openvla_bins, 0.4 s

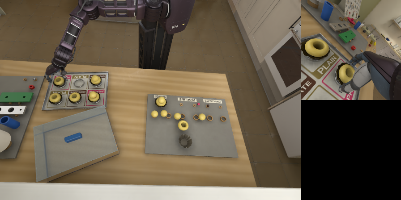R -515 -113 845, -7 48 87, -99 8 -12, 68, tips 13 -1 105, 20 81 105, 6 79 105, -9 35 51, -19 34 47. Base. Camera 770, 7 -48 -87

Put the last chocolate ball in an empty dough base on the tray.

130 116 106 128 128 128 215 128 128 128 128 127 128 128 128 128 128 127 129 129 127 130 128 128 128
